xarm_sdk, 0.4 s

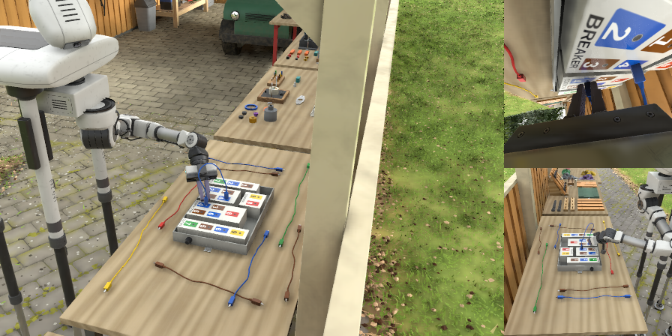R 591 76 78, 40 -67 -62, 86 51 1, 12. Base. Camera 1152 -1315 1026, -24 84 -48, 96 28 2
arm.set_servo_cartesian([591.0, 76.3, 78.1, 179.3, 51.4, 119.9])
arm.set_gripper_position(90)
base.move(0.0, 0.0, 0.0)

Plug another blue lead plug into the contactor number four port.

arm.set_servo_cartesian([591.0, 76.3, 67.1, 179.5, 50.9, 120.1])
arm.set_gripper_position(0)
base.move(0.0, 0.1, 0.0)
